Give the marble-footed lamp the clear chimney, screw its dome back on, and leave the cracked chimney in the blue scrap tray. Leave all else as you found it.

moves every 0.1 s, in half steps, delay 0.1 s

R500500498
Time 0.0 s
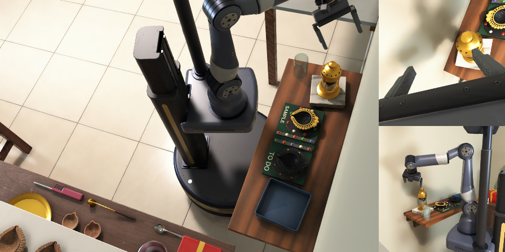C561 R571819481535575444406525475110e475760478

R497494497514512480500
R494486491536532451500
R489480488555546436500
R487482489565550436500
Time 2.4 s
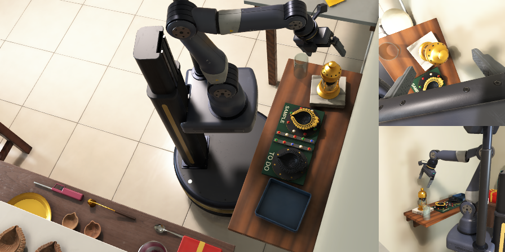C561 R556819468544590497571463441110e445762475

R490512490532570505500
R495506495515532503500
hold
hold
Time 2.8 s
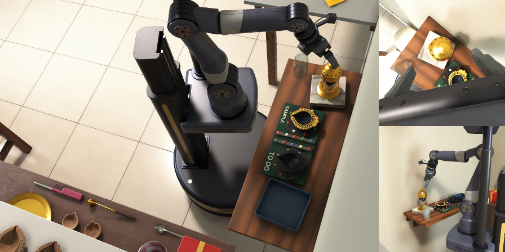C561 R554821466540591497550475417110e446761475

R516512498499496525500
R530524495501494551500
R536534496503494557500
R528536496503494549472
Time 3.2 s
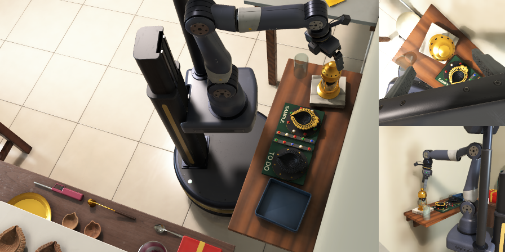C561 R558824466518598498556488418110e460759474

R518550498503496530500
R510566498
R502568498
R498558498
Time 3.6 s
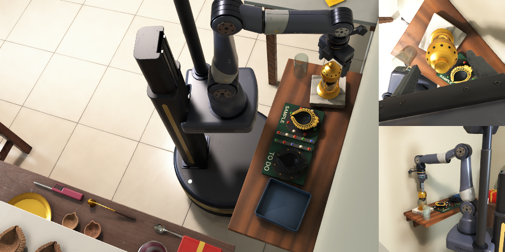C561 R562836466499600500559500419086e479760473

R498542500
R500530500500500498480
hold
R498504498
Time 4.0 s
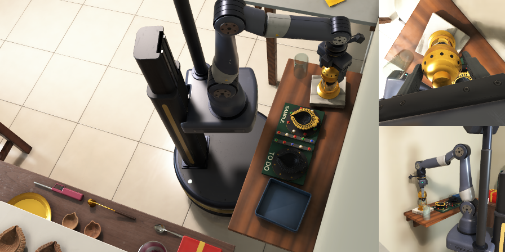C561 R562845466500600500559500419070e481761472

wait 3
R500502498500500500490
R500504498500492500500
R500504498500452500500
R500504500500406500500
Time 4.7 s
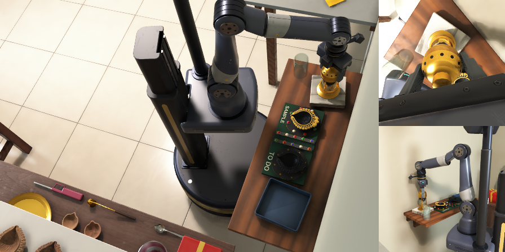C561 R562845466500600500570500429070e481761472

R500504500500384500500
R498504500500380502500
R498504498500382502500
R498504498500382502500
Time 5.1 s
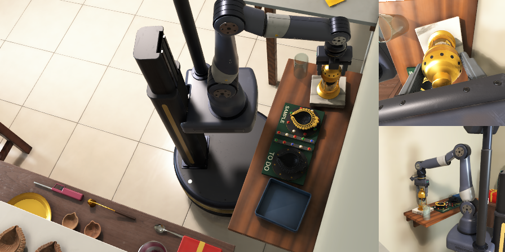C561 R562845466501600500600499506070e481761472

R498504498500380502500
R498504498500380502500
R498504498500382502500
R498504498500382502500
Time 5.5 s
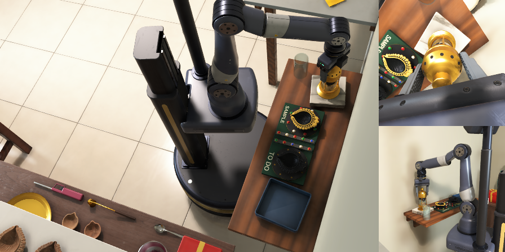C561 R562845466501600500567499575070e481761472

R498504498500382502500
R498504498498380502500
R498504498498380502500
R499504496498380502500
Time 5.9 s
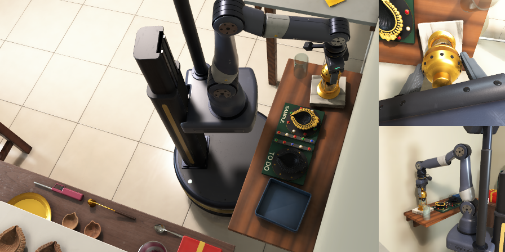C561 R562845466501600501474500597070e481761472

R499504496498382502500
R499504496498382502500
R500504498498382502500
R500504498498380500500
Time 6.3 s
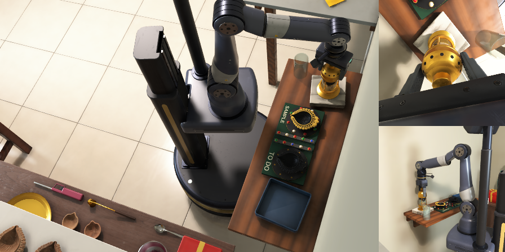C561 R562844466501600501415500552070e481761472

R500504498498382500500
R500504498498380500500
R500504498498380500500
R500504498498390500500
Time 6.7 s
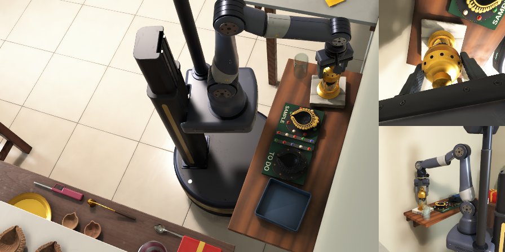C561 R562844466500600501405500467070e481761472

R500504498498430500500
R500504498498474500512
hold
hold
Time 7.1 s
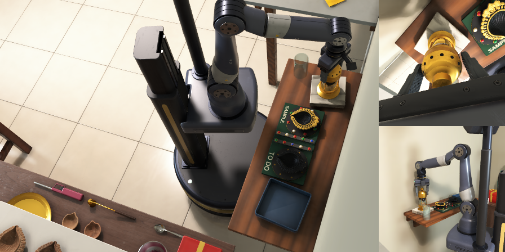C561 R562845465500600500427500431082e482761472

hold
R500500500500508500500
R500500500500544500500
R498498500500584498500
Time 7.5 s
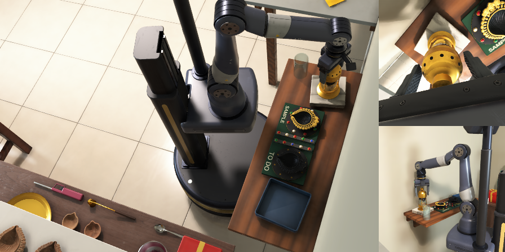C561 R562845466500600500418499442082e482761472

R498498498500604498500
R498498498500608500500
R500500500500608500500
R500500500500608500500
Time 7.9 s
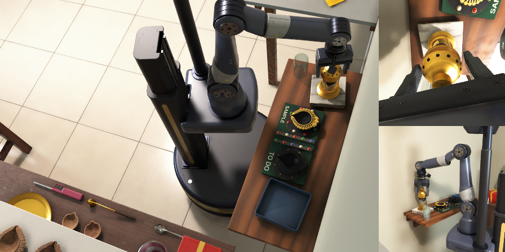C561 R562845466500600500402500518082e481761472

R498500498500606500500
R498498498500608500500
R500498500500608500500
R500498500500608500500
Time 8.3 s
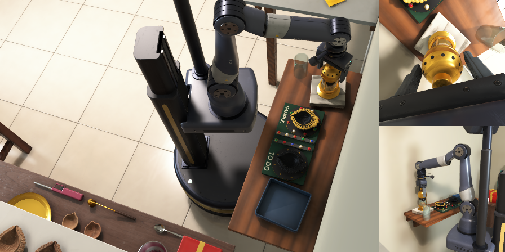C561 R562845466500600500436500577082e481761472

R500500500500608500500
R500500498498608500500
R500498498498608500500
R498498500500608498500
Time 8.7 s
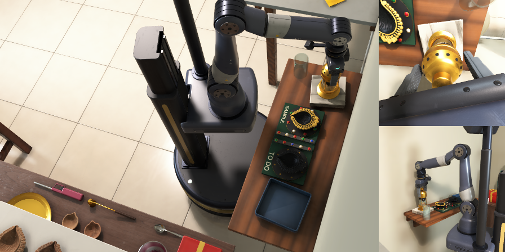C561 R562845466499600500522500598082e482761472

R498500500500608498500
R498500498500610500500
R500498498500608500500
R500498500500608498500
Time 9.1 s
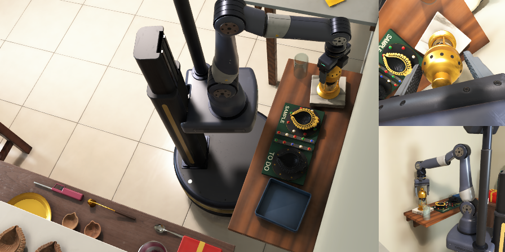C561 R562845466500600500586500551082e481761472

R500498500500606498500
R500498498500600500500
R500500498500562500500
R498500500500522500500
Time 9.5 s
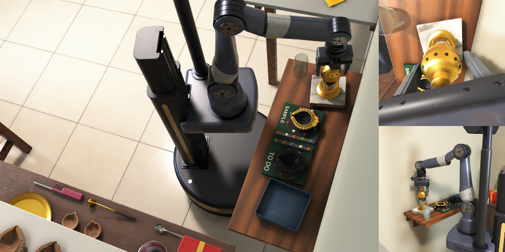C561 R562844466500600500599500490082e481761472

R498500500500504500500
hold
hold
R500498498500500500481
hold
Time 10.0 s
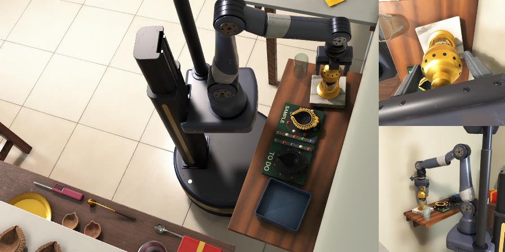C561 R562845466500600500599500485082e481761472

hold
R498500500
hold
hold
R500500500500492500500
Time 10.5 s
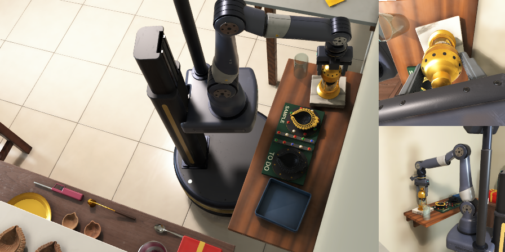C561 R562844466500600500599500485070e481761472

R500500500500454500490
R500500500500414500500
R500500500502396500500
R500500500502392500500
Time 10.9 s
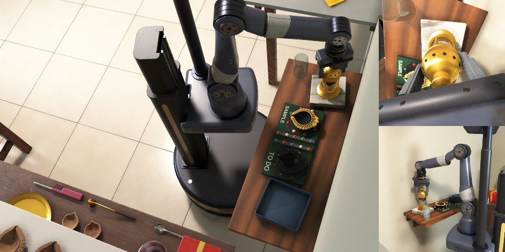C561 R562844466500600500596500528069e481761472

R498500500502392500500
R498500500502392500500
R498500500502392502500
R498500498500392502500
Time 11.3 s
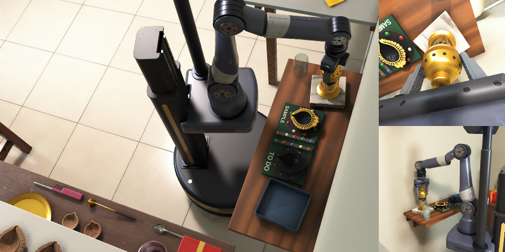C561 R562844466500600500537500593069e481761472

R498500498500392502500
R498500498500392502500
R498500498500392502500
R498498498500392502500
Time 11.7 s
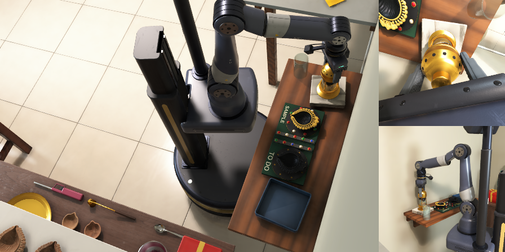C561 R562844466501600500468501595069e481761472

R498498498500390502500
R497498497500392502500
R497498497500392502500
R497498497500392502500
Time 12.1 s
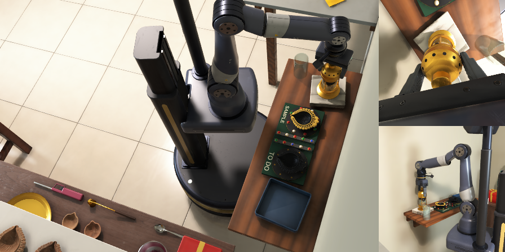C561 R562844466501600500409501542069e481761472

R499498496500394502500
R499498496498394502500
R499498496498392502500
R499498496498400502500
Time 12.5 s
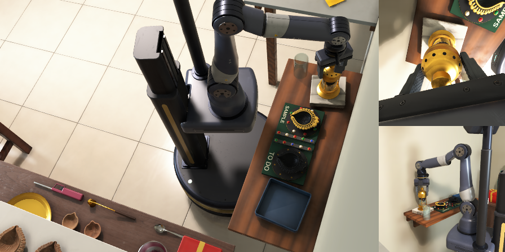C561 R562844466501600500411501454069e480761472

R499498496498436502500
R499498496498478502513
hold
hold
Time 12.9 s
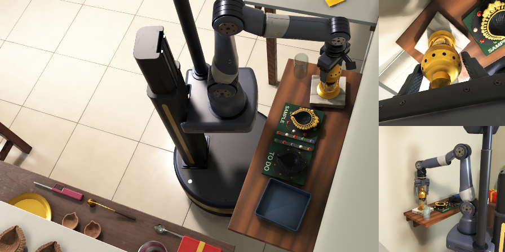C561 R562844466501600500427501431078e480761472

R500500500
R500500500500508500500
R500500500500548500500
R500500500500594500500
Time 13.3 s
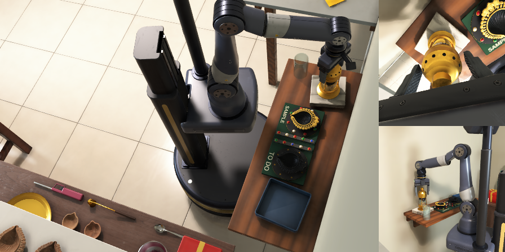C561 R562844466500600500423500436082e481761472

R498500500500616500500
R498498498500618500500
R500498498500620500500
R500500498500620500500
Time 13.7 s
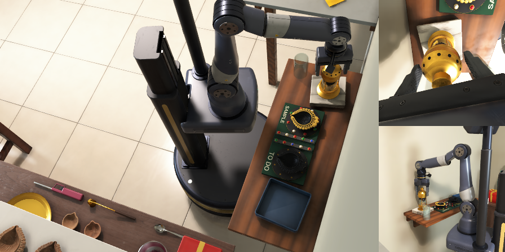C561 R562844466500600500404500526082e481761472

R500500500498620500500
R498500500498618500500
R498500500500618500500
R500498498500618498500
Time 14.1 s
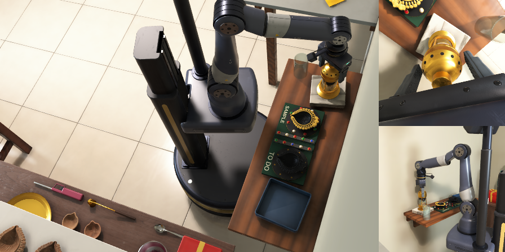C561 R562844466500600500450500587082e481761472

R500498498500618498500
R500500500500618500500
R500500500500620500500
R500500498500620500500
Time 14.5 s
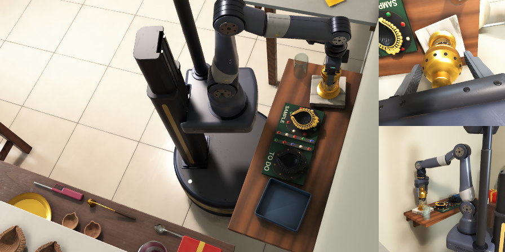C561 R562844466500600500546500589082e481761472

R498498498500620500500
R498500500500620500500
R498500500500618498500
R500500498500610498500
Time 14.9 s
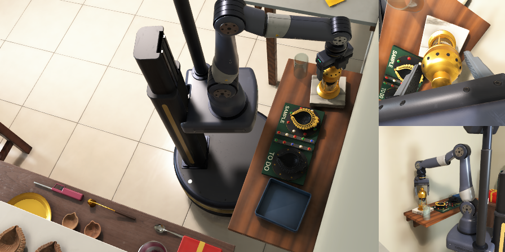C561 R562844466500600500598500520082e481761472

R500498498500570500500
R500498500500526500500
hold
hold
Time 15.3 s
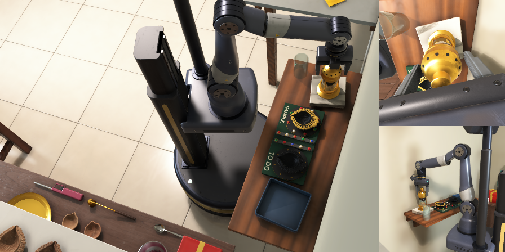C561 R562844466500600500599500488082e481761472

R498500498500498500480
hold
hold
hold
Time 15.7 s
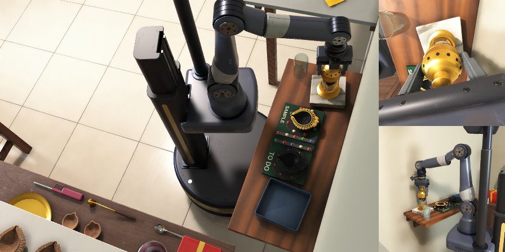C561 R562844466500600500599500489069e481761472

R500500500500492500500
R500498500500450500500
R500498500500406500500
R498498500500388500490
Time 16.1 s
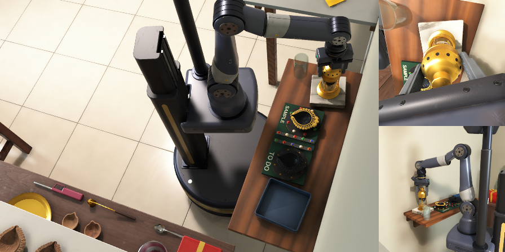C561 R562844466500600500597500524069e481761472

R498498500500384500500
R498498498500384502500
R498498498500382502500
R498498498500380502500
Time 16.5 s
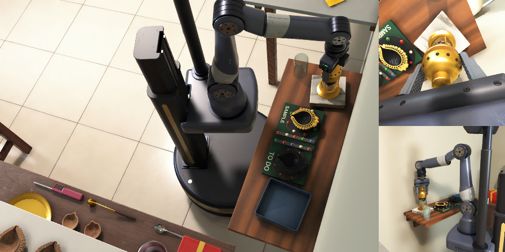C561 R562844466501600500544500590069e481761472

R498498498500382502500
R498498498500384502500
R498498498500382502500
R498498498500382502500
